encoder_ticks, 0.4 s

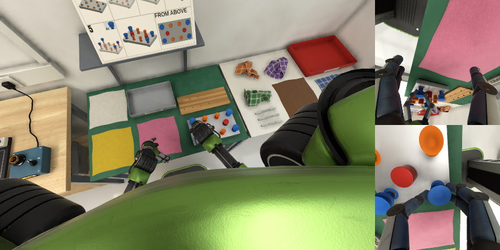R joints -25 -27 115 -18 -57 -147, 320 -138 863, -8 0 -100, -100 4 8, 27, tips 0 -21 143, 12 24 146, -12 23 146. L joints -36 -35 119 -30 -50 -104, 301 82 882, 12 -32 -94, 94 35 0, 126, tips 0 75 145, 12 -74 147, -12 -74 147. Torso joints 750. Base. Head -15 69. Camera 86 -14 1730, 35 -9 -93, -26 -97 0
1769,1741,3358,1840,1400,372,27,0,-21,143,12,24,146,-12,23,146,1641,1655,3404,1702,1481,865,126,0,75,145,12,-74,147,-12,-74,147,750,0,0,2048,1878,2830

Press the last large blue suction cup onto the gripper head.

1767,1740,3362,1841,1395,372,30,0,-23,144,12,26,146,-12,25,146,1641,1654,3403,1701,1482,867,126,0,75,145,12,-74,147,-12,-74,147,751,0,0,2048,1879,2830
